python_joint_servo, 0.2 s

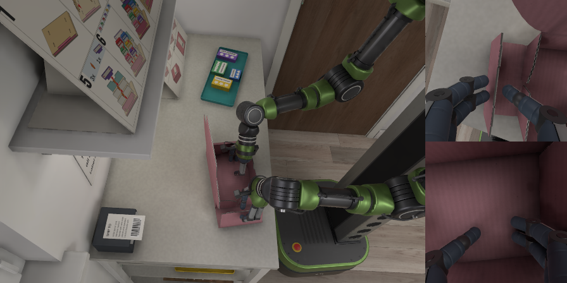R joints -15 7 83 37 -76 94, 515 -41 821, 14 -2 -99, 6 -100 3, 40, tips 0 -30 146, 12 28 146, -12 28 147. L joints -3 -1 101 32 -82 94, 517 158 880, 25 13 -96, 10 -99 -10, 17, tips 0 17 146, 12 -18 147, -12 -16 147. Torso joints 709. Base. Camera 711 508 1823, -10 -55 -83, -99 8 7
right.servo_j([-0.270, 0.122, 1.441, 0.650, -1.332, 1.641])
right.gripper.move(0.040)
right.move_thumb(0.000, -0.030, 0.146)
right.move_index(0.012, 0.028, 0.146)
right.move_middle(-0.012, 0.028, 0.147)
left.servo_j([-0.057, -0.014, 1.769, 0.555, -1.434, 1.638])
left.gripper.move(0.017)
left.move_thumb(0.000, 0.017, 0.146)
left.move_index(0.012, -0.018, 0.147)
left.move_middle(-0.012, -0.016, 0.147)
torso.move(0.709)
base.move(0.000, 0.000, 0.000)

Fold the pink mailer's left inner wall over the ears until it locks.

right.servo_j([-0.264, 0.121, 1.401, 0.663, -1.300, 1.605])
right.gripper.move(0.025)
right.move_thumb(0.000, -0.026, 0.145)
right.move_index(0.012, 0.027, 0.146)
right.move_middle(-0.012, 0.024, 0.148)
left.servo_j([-0.086, -0.009, 1.708, 0.467, -1.378, 1.655])
left.gripper.move(0.007)
left.move_thumb(0.000, 0.011, 0.146)
left.move_index(0.012, -0.013, 0.147)
left.move_middle(-0.012, -0.010, 0.147)
torso.move(0.708)
